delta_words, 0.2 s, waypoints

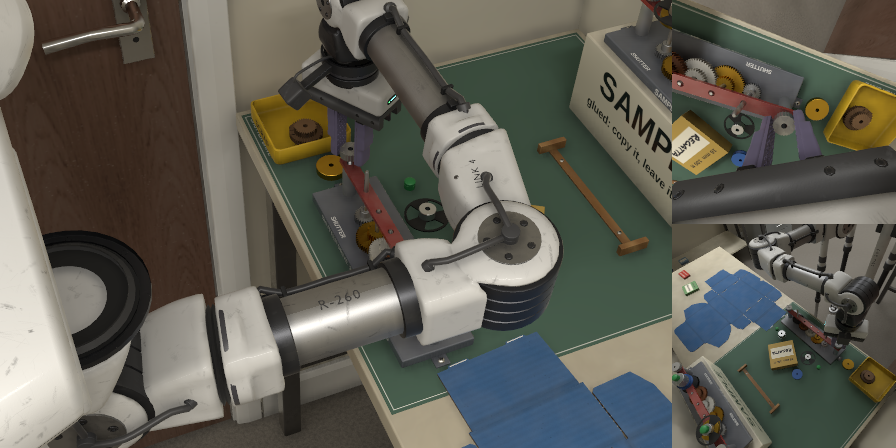R 26 819 880, 1 100 0, -81 1 59, 24. Base. Camera 908, 1 74 68, 100 -1 0

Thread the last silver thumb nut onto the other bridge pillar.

R down 7 cw 27 close 9 B500500500
